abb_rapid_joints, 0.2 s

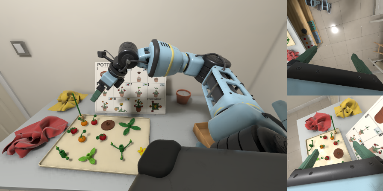R joints 148 77 -104 114 -93 62 22, 554 -371 208, 61 19 -77, 30 -95 0, 110. L joints 19 138 38 90 139 -104 28, 412 339 412, 0 0 -100, 0 100 0, 110. Torso joints 361. Base. Head -60 32. Camera 175 -78 464, 42 -74 -53, -87 -50 0
T_ROB_R: MoveAbsJ [147.7,76.8,-103.8,113.8,-93.5,62.0,22.1], vmax, fine, tool0;
T_ROB_R: g_MoveTo 110.0;
T_ROB_L: MoveAbsJ [19.3,138.0,37.9,90.4,138.9,-104.1,28.4], vmax, fine, tool0;
T_ROB_L: g_MoveTo 110.0;
Set_torso [360.6];
Set_base [0.0,0.0,0.0];
Set_head [-60.1,31.9];

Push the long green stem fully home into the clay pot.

T_ROB_R: MoveAbsJ [147.5,76.8,-103.8,113.7,-93.4,61.8,22.1], vmax, fine, tool0;
